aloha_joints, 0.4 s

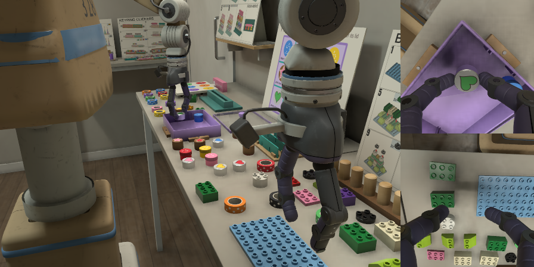R joints 108 51 -123 123 -68 -2 68, 313 -330 118, 0 0 -100, 0 100 0, 43, tips 0 -30 146, 0 29 146. L joints 95 62 -124 101 -60 -3 -9, 326 437 45, -1 0 -100, 72 70 -1, 25, tips 0 21 146, 0 -21 146. Torso joints 592. Base. Camera 111 -656 363, 23 91 -33, 96 -26 -5
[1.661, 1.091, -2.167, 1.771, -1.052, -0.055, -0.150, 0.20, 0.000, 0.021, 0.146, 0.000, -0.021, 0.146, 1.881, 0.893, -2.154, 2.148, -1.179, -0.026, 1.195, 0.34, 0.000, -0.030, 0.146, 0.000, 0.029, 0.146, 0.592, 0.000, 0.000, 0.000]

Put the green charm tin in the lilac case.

[1.589, 1.078, -2.151, 1.741, -1.005, -0.087, -0.166, 0.08, 0.000, 0.011, 0.142, 0.000, -0.005, 0.141, 1.892, 0.895, -2.151, 2.155, -1.186, -0.019, 1.200, 0.34, 0.000, -0.030, 0.146, 0.000, 0.029, 0.146, 0.588, 0.000, 0.000, 0.000]
